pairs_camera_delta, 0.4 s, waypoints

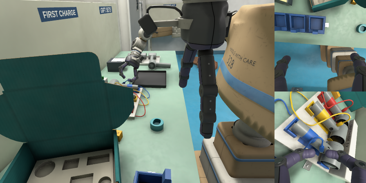R -62 -62 875, -31 90 -29, -75 -42 -51, 18, tips 0 -17 130, 0 17 130. L 95 13 278, 5 88 46, 4 -47 88, 126, tips 0 75 146, 0 -74 147. Base. Camera 419, -5 -88 -47

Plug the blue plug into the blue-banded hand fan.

R: position x=-9 y=+19 z=-8 rotation rx=-5.3 ry=+0.6 rz=+0.1 grip=+1 thumb thumb_x=+0 thumb_y=+0 thumb_z=+0 index index_x=+0 index_y=+0 index_z=+0 | L: position x=+0 y=+0 z=+0 rotation rx=+0.1 ry=+0.0 rz=+0.1 | base forward=+0 left=+0 turn_left=+0.0
